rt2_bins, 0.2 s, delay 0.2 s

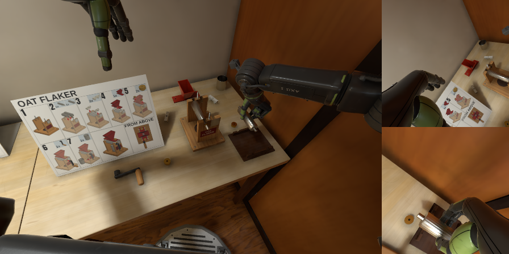R 546 -173 940, -8 18 -98, 41 -89 -20, 25, tips 15 30 124, 24 70 125, 6 70 125, -10 43 56, -22 42 51. L 425 185 1250, 0 0 -100, -100 0 0, 96, tips 15 12 123, 21 -106 124, 4 -106 125, -13 -107 122, -28 -104 102. Base. Head 5 52. Camera 100 6 1421, 61 5 -79, 9 -100 0

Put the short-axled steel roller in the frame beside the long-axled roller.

0 132 148 139 153 140 130 228 128 128 128 128 128 128 128 128 128 128 128 128 128 128 128 128 128 128 128 128 128 0 128 128 128 128 128 128 128 128 128 128 128 128 128 128 128 128 128 128 128 128
